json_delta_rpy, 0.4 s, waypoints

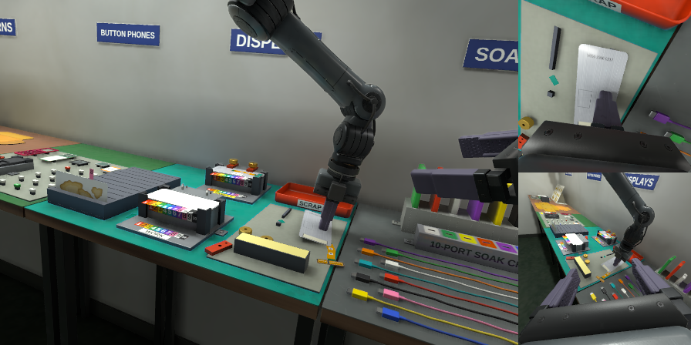R 173 -89 250, 69 68 -26, 72 -58 38, 94. L 467 59 22, 2 15 -99, 8 -99 -14, 0. Base. Camera -270 28 316, 93 26 -25, 29 -95 10

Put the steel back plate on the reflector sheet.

{"right": {"position": {"x": -0.3, "y": -0.1, "z": 0.2}}, "left": {"position": {"x": -0.6, "y": 4.0, "z": 9.8}, "rotation": {"roll": -0.3, "pitch": 0.0, "yaw": 0.3}, "grip": 0.43}, "base": {"forward": 0.4, "left": 0.1, "turn_left": 0.0}}
